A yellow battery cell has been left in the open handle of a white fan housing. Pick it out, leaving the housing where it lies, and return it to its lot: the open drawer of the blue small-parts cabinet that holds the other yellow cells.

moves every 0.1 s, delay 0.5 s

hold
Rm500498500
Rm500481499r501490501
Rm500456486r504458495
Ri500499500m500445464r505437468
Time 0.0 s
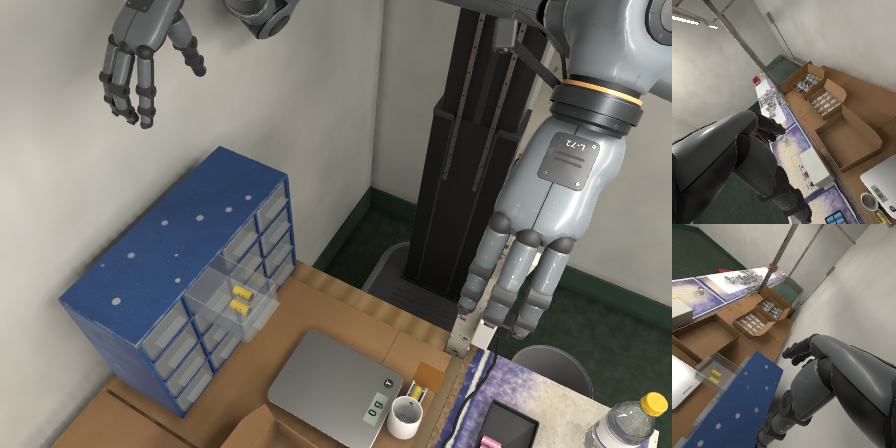C550 R445602392499600500450499413096t517487622i529606624m506607625r482607621e467618476 L537595320500600499550501587096t517513622i529394624m506393625r482393621e630588361

Rm500459457r504449449
Rm500482469r501477454
hold
Rm500499494
Rm500500496r500500497
R500502500 L500502500
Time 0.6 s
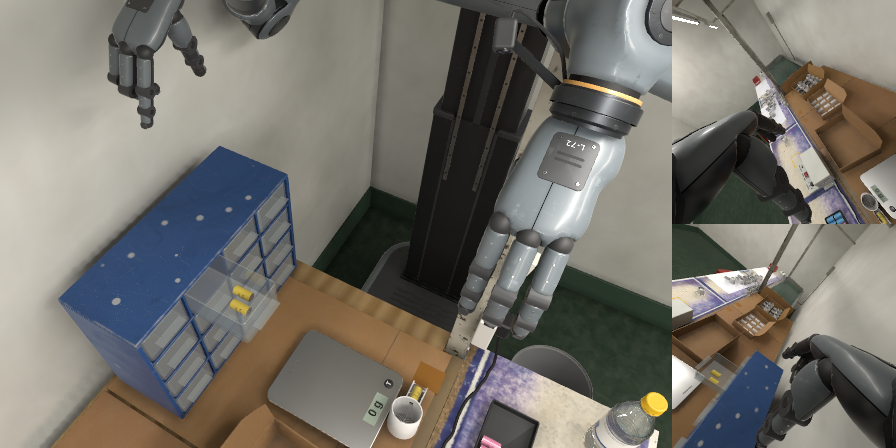C550 R445602392499600500450499413075t517487622i529605624m506553600r487550603e467618476 L537595320500600499550501587096t517513622i529394624m506393625r482393621e630588361

R500507500e500508500 L500507500e500508500
R500515500e500516499 L500515500e500516500
R500521500e500521500 L500521500e500521500
R500526500e501523503 L500526500e501523501
R500525500e501523502 L500526500e501523501
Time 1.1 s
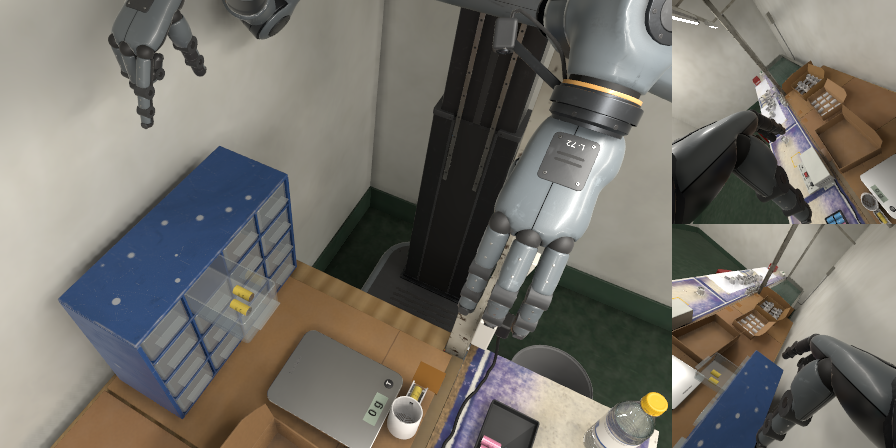C550 R445602392499600500450499413071t517487622i529605624m506544576r487540567e467618476 L537595320500600499550501587096t517513622i529394623m506393625r482393621e630588361

R500523500e501522501 L500523500e500522500
R500520500e500521500 L500520500e500521500
R501521500e500521500 L500520501e500521500
R500520500e500521500 L500521500e500521500
R500520500e500520500 L500520500e500520500
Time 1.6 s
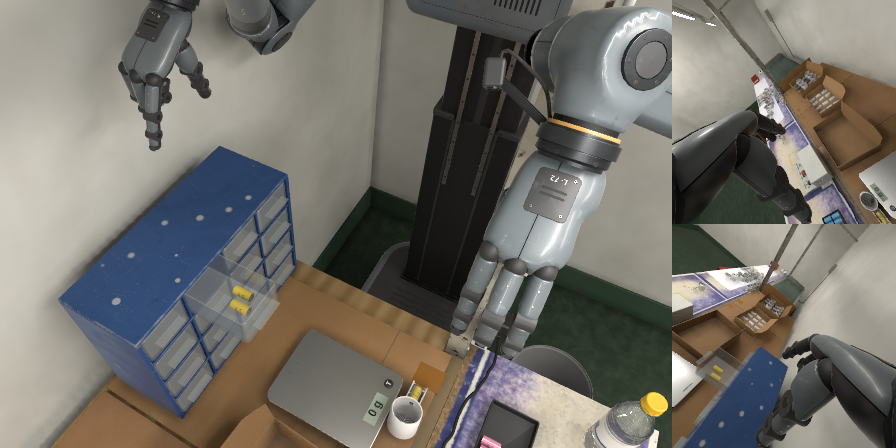C550 R445612392499600500450499413071t517487622i529605624m506544575r487540566e467627477 L537605320500600499550501587096t517513622i529394623m506393625r482393621e630597361

R500519500e500520500 L500519500e500520500
R501519500e500520499 L500518500e500519500
R500515500e498518497 L500515500e499518499
R500508500e497513496 L501509501e499513499
hold
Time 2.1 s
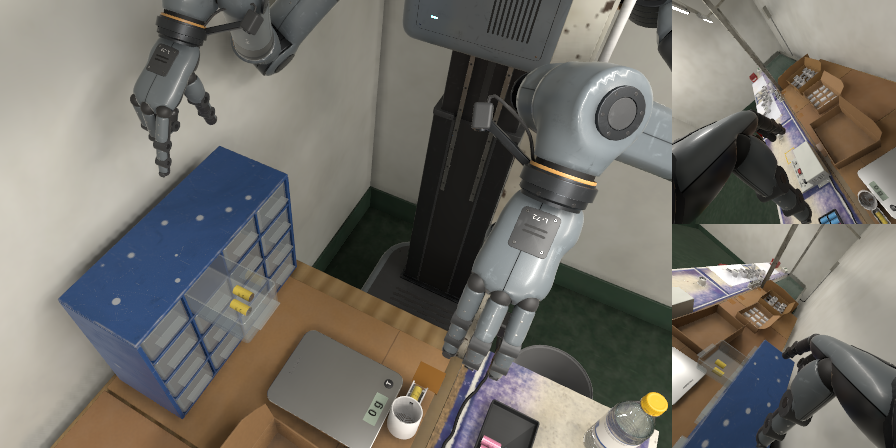C550 R445625392499600500450499413071t517487622i529605624m506544575r487540566e467639477 L537618320500600499550501587096t517513622i529394623m506393625r482393621e630608361

R500500501
hold
hold
hold
R503503495497501497500t500505502i499490502
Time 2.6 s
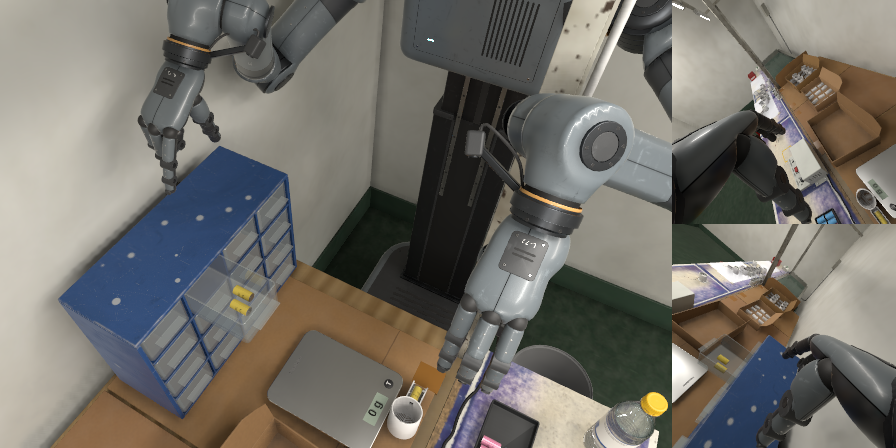C550 R445632392499600499450499413071t517487622i529605624m506544575r487540566e467648476 L537626320500600499550501587096t517513622i529394623m506393625r482393621e630618361

R507505490494501494500t500511502i498484502
R514509485491498493500i499485501
R522512482489493494500t500511500i499489499 L500500500
R529514483490486499500t500511500i499490500
R534515485492479505500t500510500i499488500
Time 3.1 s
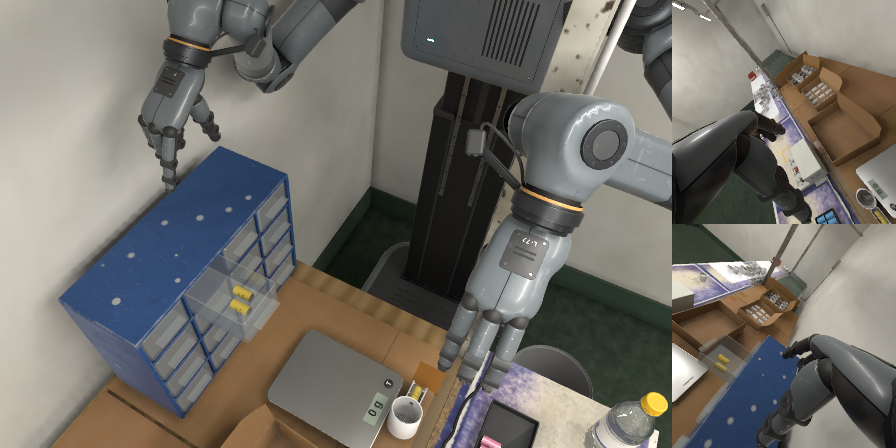C550 R445632392500600499450499413071t517487622i529605624m506544575r487540566e467648476 L538625320500600499550501587096t517513622i529394623m506393625r482393621e630618361

R536517486493475509500t500512500i499488500
R536517486494474510500t500510500i499489500
R536518487494474511500t500509500i500495500
R536518487494474511500t500508500i500496500
R535519487494474511500t500508500
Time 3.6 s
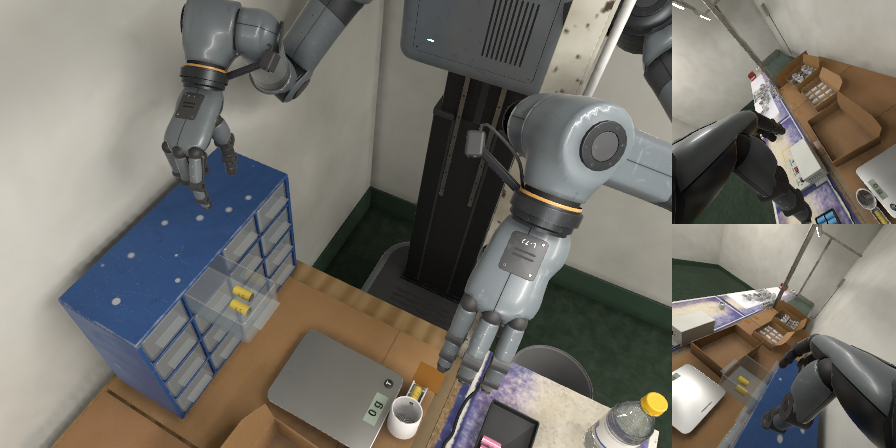C550 R456638383508598484463488408042t517504624i527583625m506544575r487540566e474655477 L537625320500600499550501587096t517513622i529394623m506393625r482393621e630618361

R534520488494474511500t500506499i499490498m500500499
R534521488494474510500t500501500i500499500
R533522488494474510500t500503499i500498499
R533523488494474511500t500501500i501505501
R532523488494474511500e497497493
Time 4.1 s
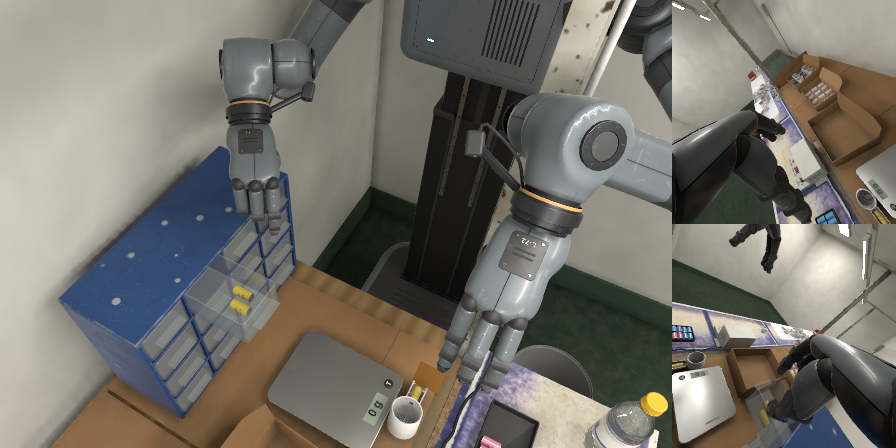C550 R476648375498597475515475404022t517519624i526570625m506544575r487540566e478657483 L537625320500600499550501587096t517513622i529394623m506393625r482393621e630618361

R531524489494474511500e497497490
R531525489494474511500
R530527489494474511500m500500501
R529527489494474510500
R528527490494474510500
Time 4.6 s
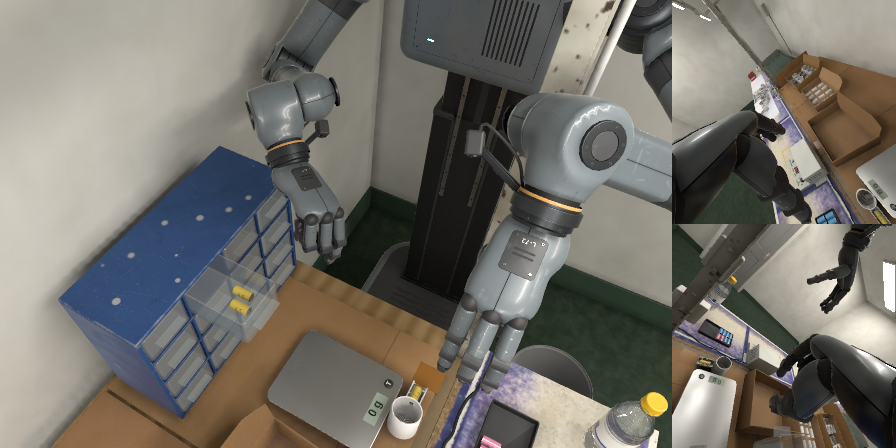C550 R492658368493593463559474423015t517524623i525567624m506544574r487540566e476656484 L537625320500600499550501587096t517513622i529394623m506393625r482393621e630618361

R528528490494474511500
R527529490494474511500
R526530491494474511500
R525531491494473511500
R523532491494473511500e509497471
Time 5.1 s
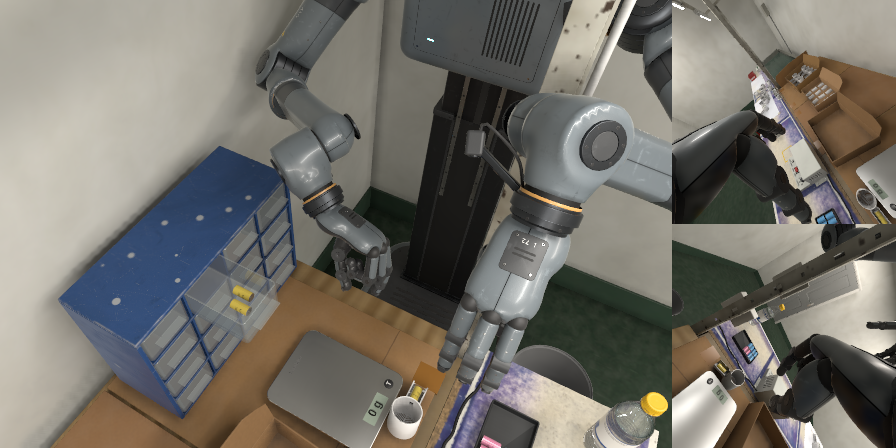C550 R510674361496586450594486469017t517523623i526569625m506544575r487540566e473653476 L537625320500600499550501587096t517513622i529394623m506393625r482393621e630618361

R522533492494474511500e512497472
R521534492494474511500
R519535492494474511500
R517536493494475511500
R516538494495478510500
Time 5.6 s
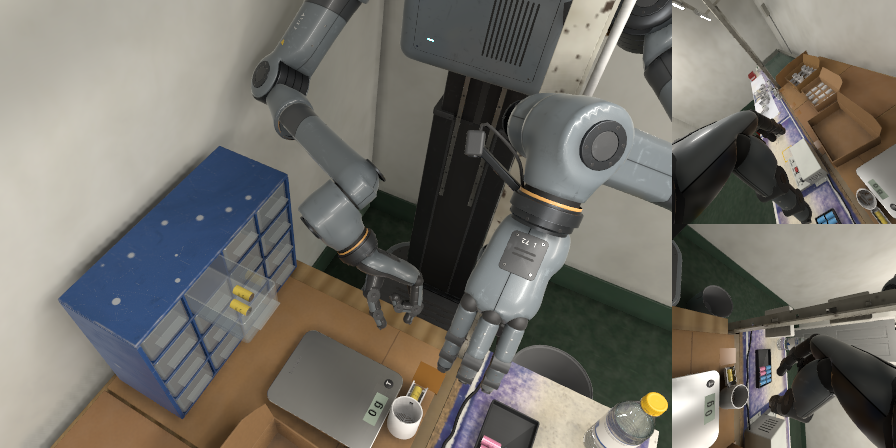C550 R524689356504581442599504513017t517523623i526569625m506544575r487540566e473650462 L538625320500600499550501587096t517513622i529394623m506393625r482393621e630618361

R514538495496482509500
R510531496497488506500
R507522498498493503500
R503512500
R501503500
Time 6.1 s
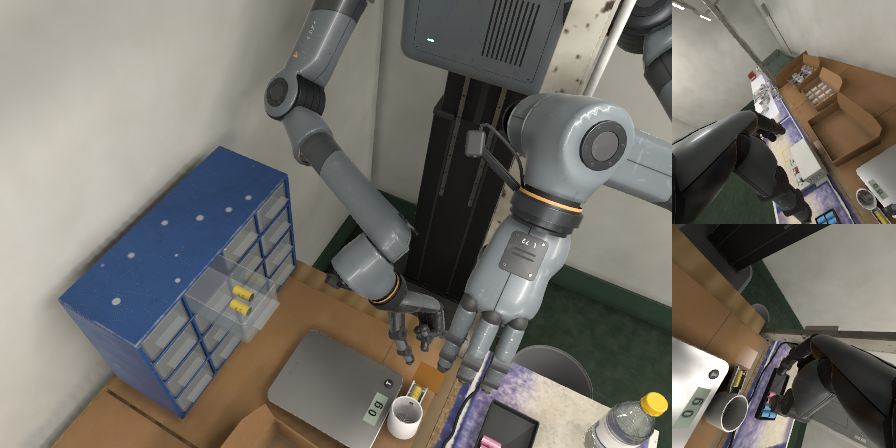C550 R535708351518577438578527556017t517523623i526569625m506544575r487540566e481647446 L538625320500600499550501587096t517513622i529394623m506393625r482393621e630618361

hold
hold
R499505499
R497511498
R496518496500501500500
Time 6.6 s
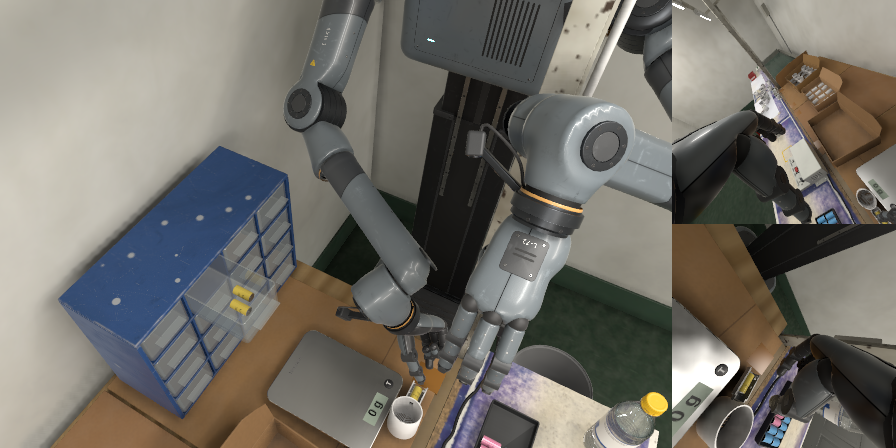C550 R540723349523576439562537569017t517523623i526569625m506544575r487540566e490647439 L538625320500600499550501587096t517513622i529394623m506393625r482393621e630618361

R496522495
R495520495
R496516496
R498512498
R499508499
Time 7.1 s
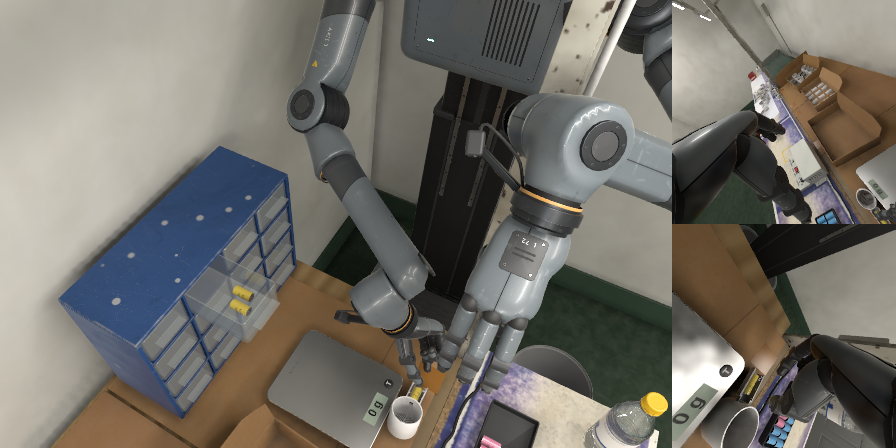C550 R539726348523576439562537569017t517523623i526569625m506544575r487540566e492647438 L538625320500600499550501587096t517513622i529394623m506393625r482393621e630618361

R499505499
R499504499
hold
hold
hold
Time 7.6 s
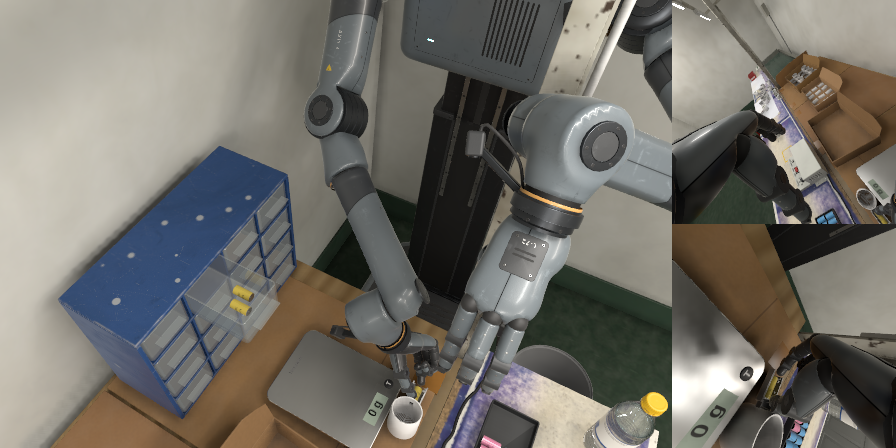C550 R537735346523576439563536569017t517523623i526569625m506544575r487540566e500646433 L538626320500600499550501587096t517513622i529394623m506393625r482393621e630618361

hold
Rt500505500i500494500
hold
Ri500494500
Rt500504500i500495500
Rt500499500i500498499
Rt500504499i499495498m500500498r500501499
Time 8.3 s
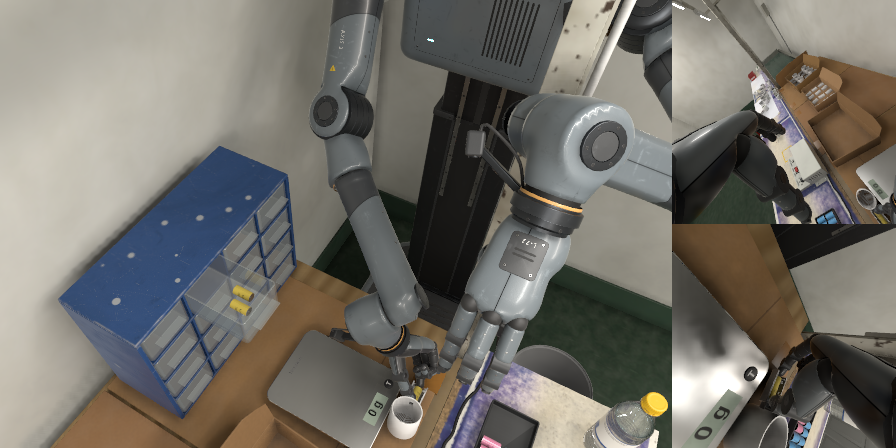C550 R537737346522576439563537569017t517523623i526569625m506544575r487540566e502645432 L538625320500600499550501587096t517513622i529394623m506393625r482393621e630618361

R500498500t501505499i500495498m500500497r500500497
R501496501t501506499
R501493501m500500497r500500497
R501489502m500500497r500500497
R500484502m500500497
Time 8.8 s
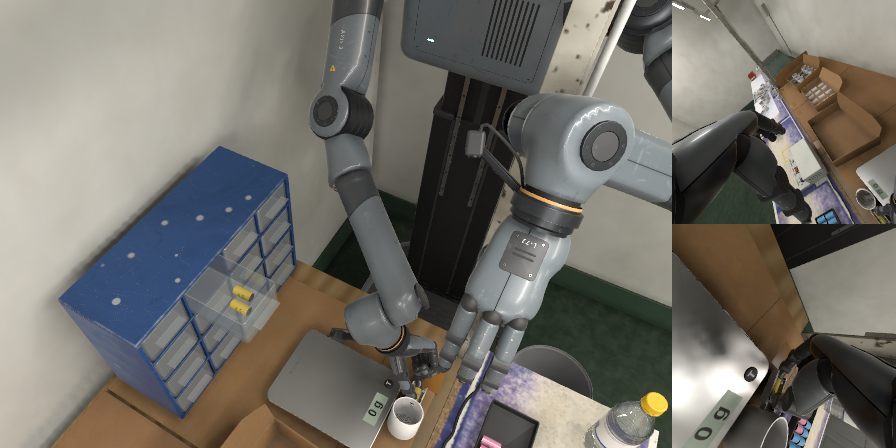C550 R537737346522576439563537569010t517527624i525563625m506544575r487540566e502645432 L538626320500600499550501587096t517513622i529394623m506393625r482393621e630618361

R501478502
R500477501m500500497r500501498
R500480500
R500486500
hold
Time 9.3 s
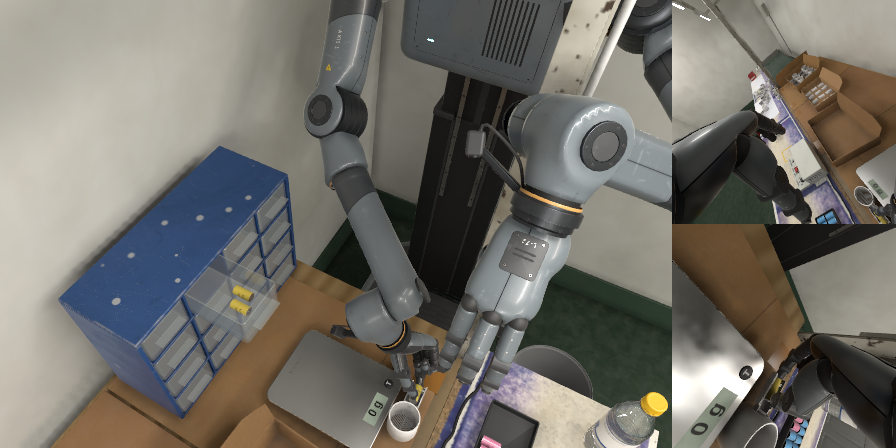C550 R538734346522576439563537569010t517527624i525563625m506544571r487540562e499646434 L538626320500600499550501587096t517513622i529394623m506393625r482393621e630618361

hold
hold
hold
R497492500500503499500
R493482501500507498500
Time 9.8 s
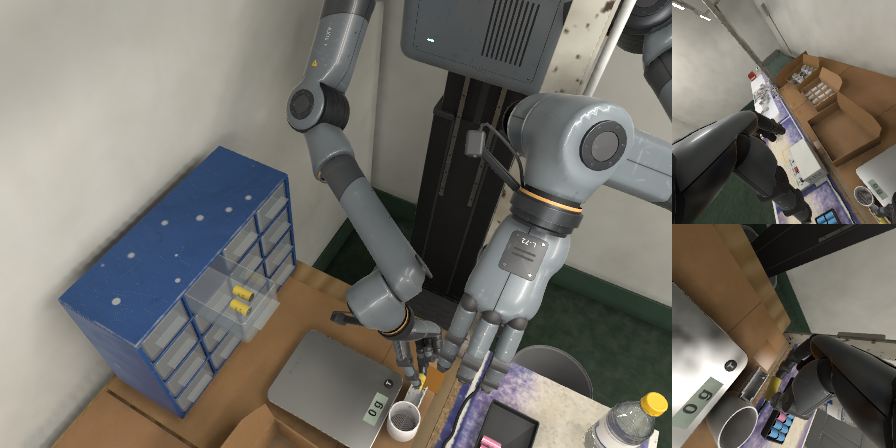C550 R538723347522576439563537569010t517527624i525563625m506544567r487541560e492646437 L537625320500600499550501587096t517513622i529394623m506393625r482393621e630618361

R488472502500513497500
R483463501500519496500
R480460501500524495500
R478460501500526494500
R476461500500526494500
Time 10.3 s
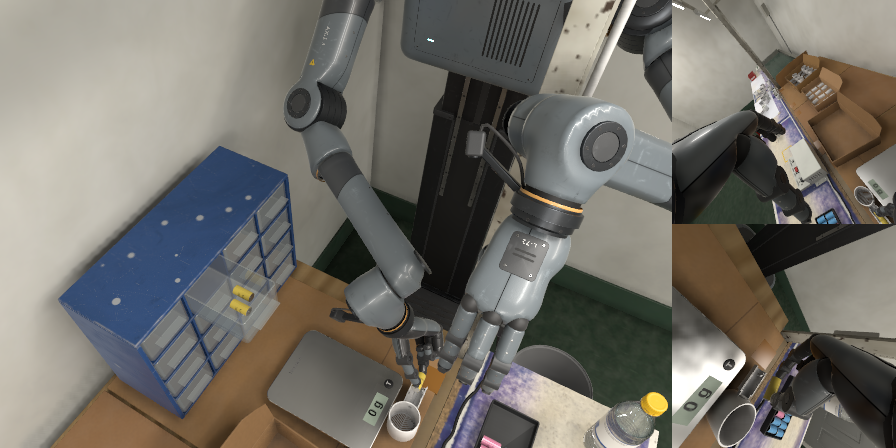C550 R537721347521576438565536567010t517527624i525563625m506544567r487541560e491646438 L538626320500600499550501587096t517513622i529394623m506393625r482393621e630618361

R474462499499527494500
R472464499499527494500
R471466500500527494500
R469467500500527494500
R468468499500527495500
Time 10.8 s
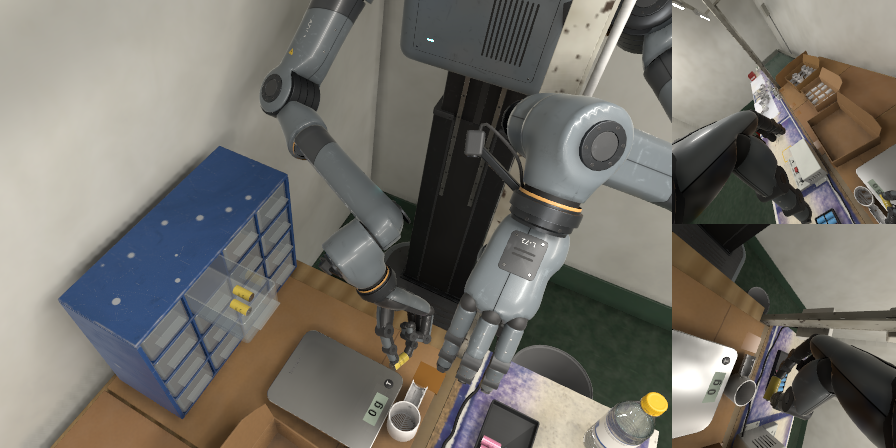C550 R527703347504575434587530539010t517527624i525563625m506544567r487541560e479648450 L537625320500600499550501587096t517513622i529394623m506393625r482393621e630618361

R467469499500527495500
R465470500500527494500
R464472500500527494500
R463474501500527495500
R460476502500526495500
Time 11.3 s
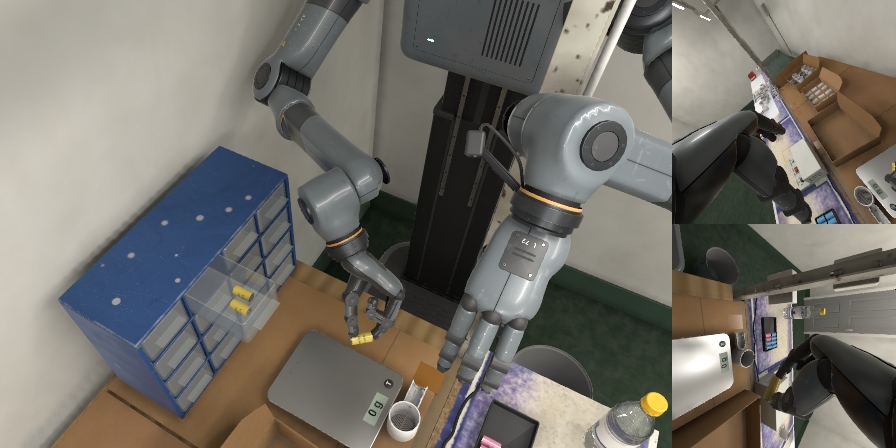C550 R509681347477575438597518486010t517527624i525563625m506544567r487541560e474650461 L537625320500600499550501587096t517513622i529394623m506393625r482393621e630618361

R458478503500525495500e504503500
R454482505500522496500
R451486507500517497500
R449492511500510499500
R451499514
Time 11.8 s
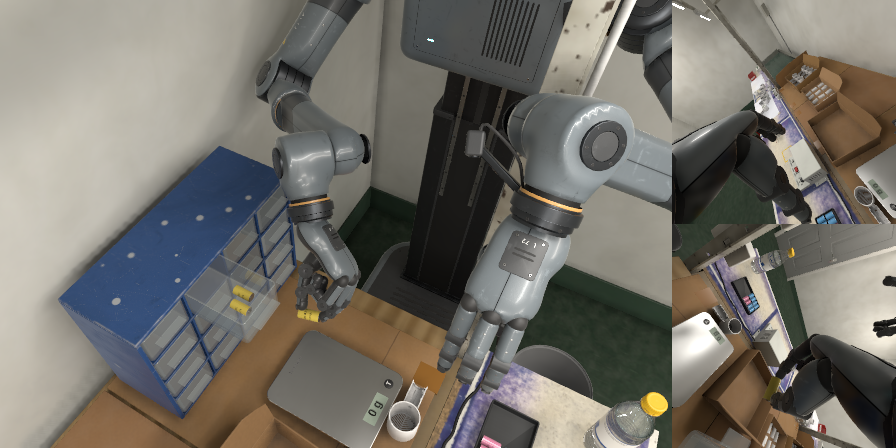C550 R489666348458579455580508440010t517527624i525563625m506544567r487541560e474652465 L537625320500600499550501587096t517513622i529394623m506393625r482393621e630618361

R463503513500501500500
R476503509
R489502505
hold
hold
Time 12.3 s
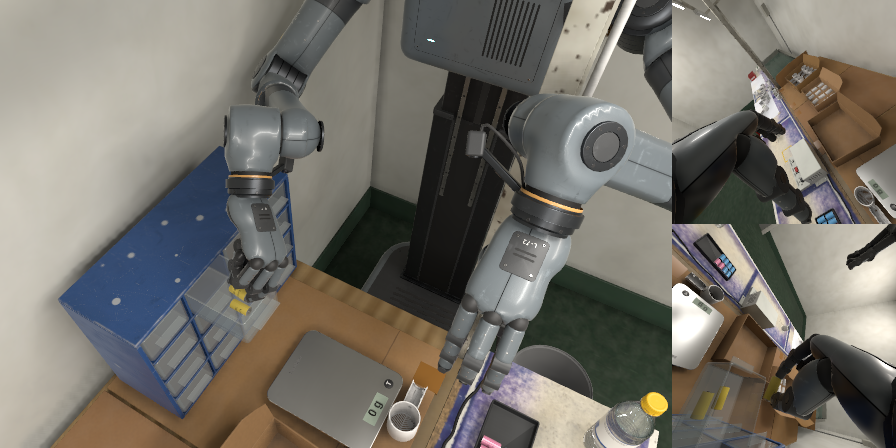C550 R463658353452582469558504419010t517527624i525563625m506544567r487541560e472651467 L538626320500600499550501587096t517513622i529394623m506393625r482393621e630618361

hold
R500505500
R500510501
R501515502499500500500
R501519501
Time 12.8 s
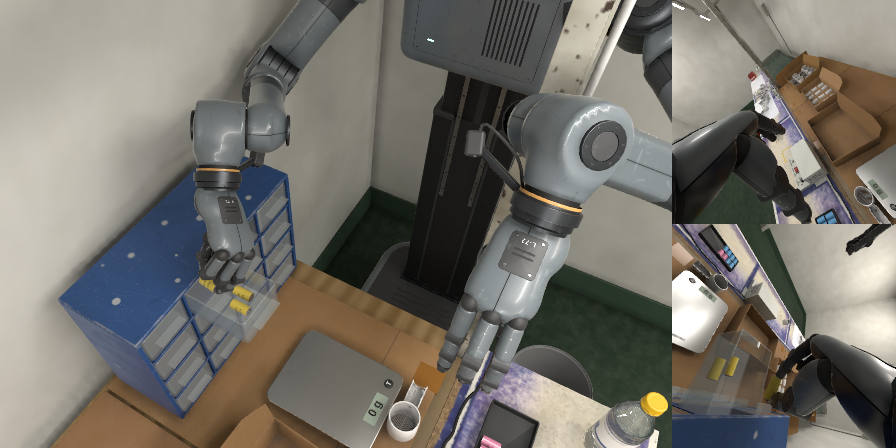C550 R453659357451582469558504418010t517527624i525563625m506544567r487541560e469650472 L538626320500600499550501587096t517513622i529394623m506393625r482393621e630618361

R501523501
R500523500
R500523500
R500521500
R500516501
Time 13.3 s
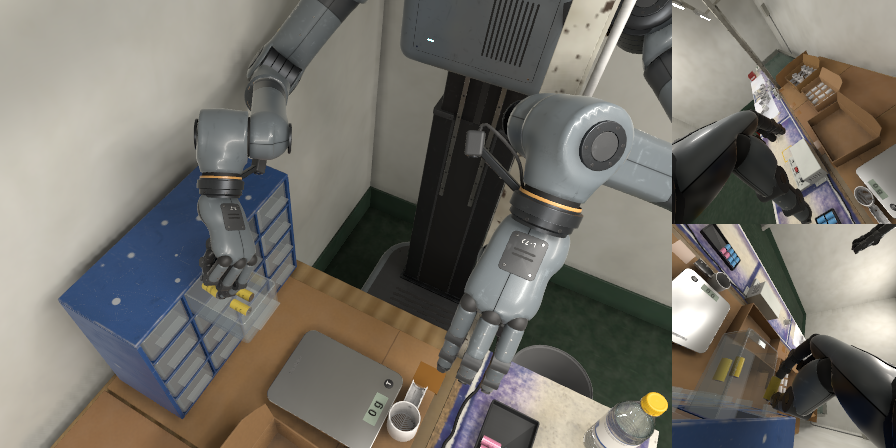C550 R454664357451582469558503418010t517527624i525563625m506544567r487541560e470651473 L537626320500600499550501587096t517513622i529394623m506393625r482393621e630618361

R500512501
R501508500
R501505500
hold
hold
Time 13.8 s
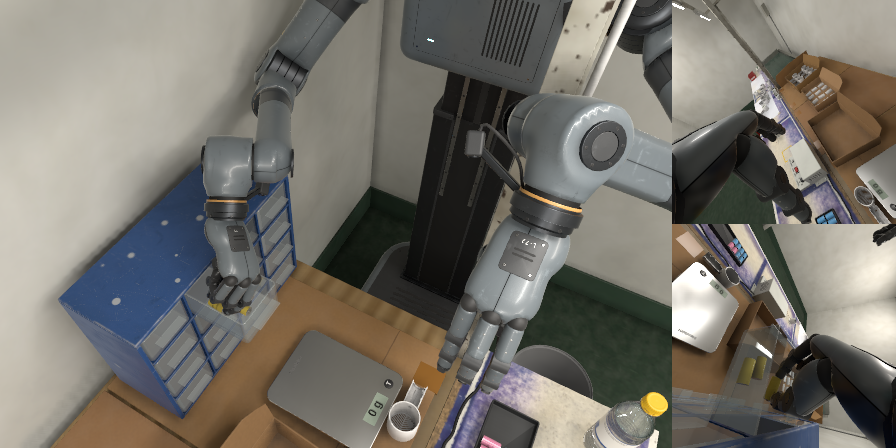C550 R454676357451582469558503418010t517527624i525563625m506544567r487541560e473653476 L537626320500600499550501587096t517513622i529394623m506393625r482393621e630618361

hold
Rt501503500i500498500
R499498500t501500500i500499500
R500495500t500499500i500501500e502501498
R500490500t500498500i500502500
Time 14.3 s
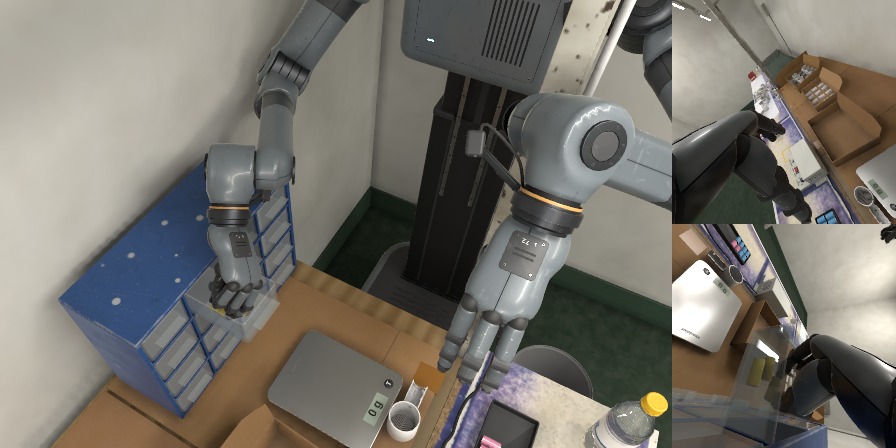C550 R454679357451581468558503418009t516527624i525563625m506544567r487541560e474654477 L538625320500600499550501587096t517513622i529394623m506393625r482393621e630618361

R500482500t499497500i500503500
R500473500t500497500i500504500m500500502r500500502
R501469500t500499500m500500505r500499504
R503468500m500500505r500499505
R512468498i500501500m500500505r500500504
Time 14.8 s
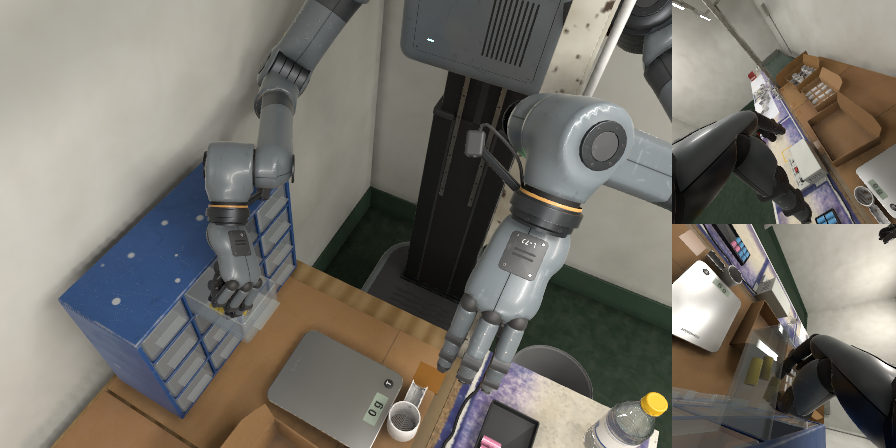C550 R454678357451582469558503419011t517526624i525563625m506544567r487541560e474654476 L537626320500600499550501587096t517513622i529394623m506393625r482393621e630618361

R522469497r500500503
R532471496m500500502
R536474496
R531479497r500500501
R522486498
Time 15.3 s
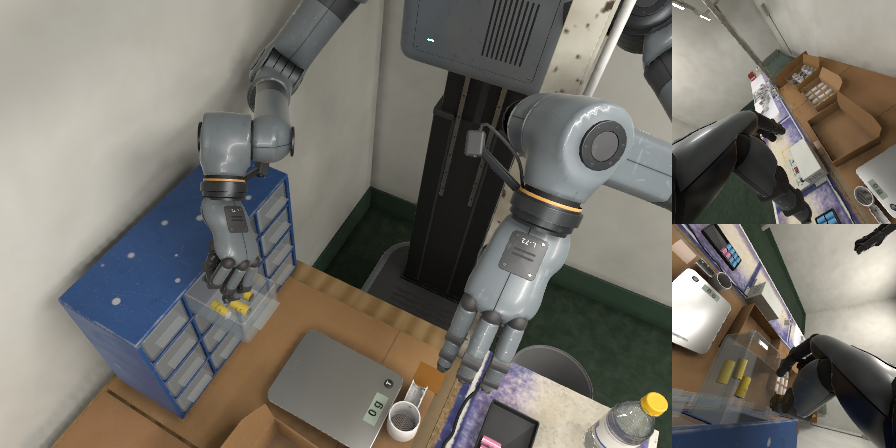C550 R455663357451581468558503418015t516524624i525568625m506544572r487540564e471651474 L537625320500600499550501587096t517513622i529394623m506393625r482393621e630618361

R510493499
hold
R500500500
hold
hold
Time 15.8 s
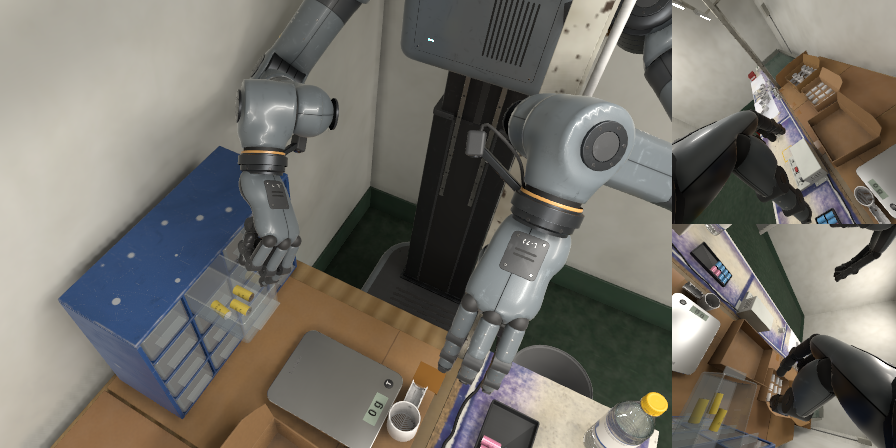C550 R471649355451581468558503418015t516524624i525568625m506544574r487540566e472650467 L538626320500600499550501587096t517513622i529394623m506393625r482393621e630618361

hold
hold
hold
hold
hold
hold
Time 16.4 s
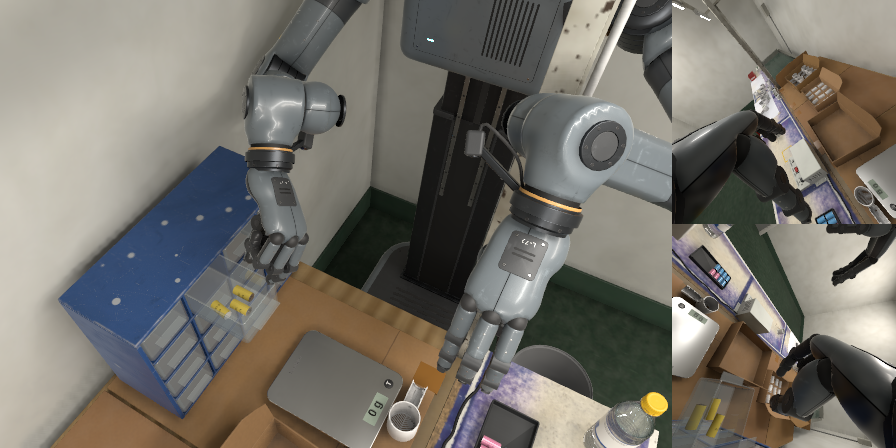C550 R473648355451582468558503418015t516524624i525568625m506544574r487540567e472650465 L537625320500600499550501587096t517513622i529394623m506393625r482393621e630618361

hold
hold
hold
hold
hold
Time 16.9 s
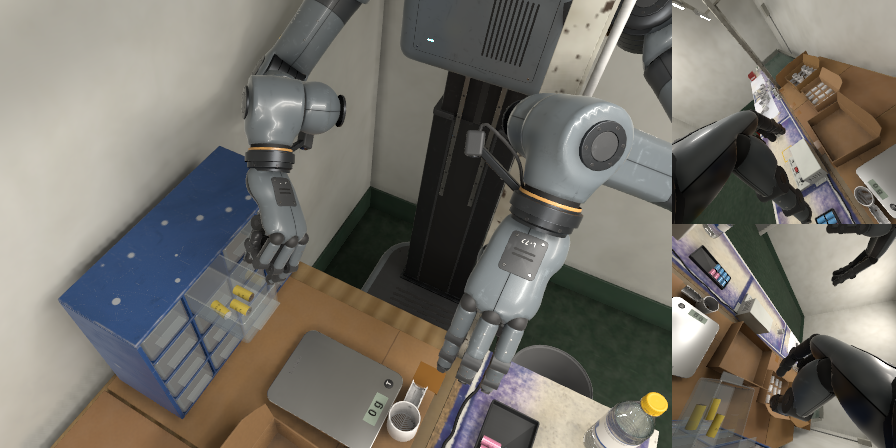C550 R473648355451582468558503418015t516524624i525568625m506544574r487540567e472650465 L537625320500600499550501587096t517513622i529394623m506393625r482393621e630618361

hold
hold
hold
hold
hold
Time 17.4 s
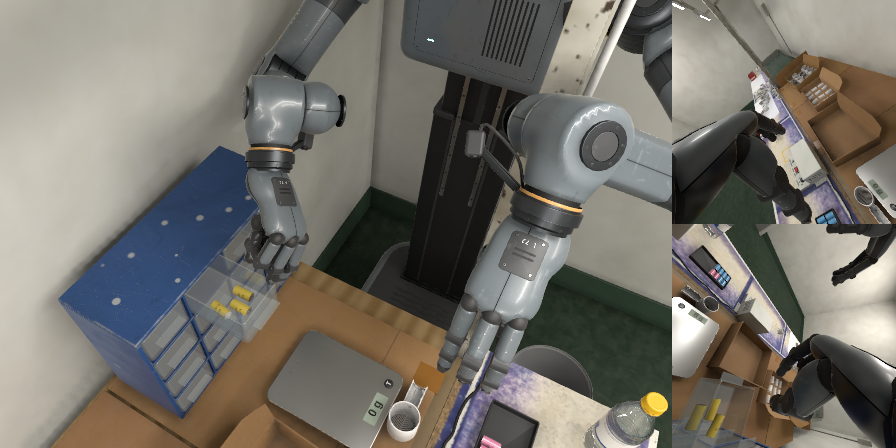C550 R473648355451582468558503418015t516524624i525568625m506544574r487540567e472650465 L537626320500600499550501587096t517513622i529394623m506393625r482393621e630618361

done
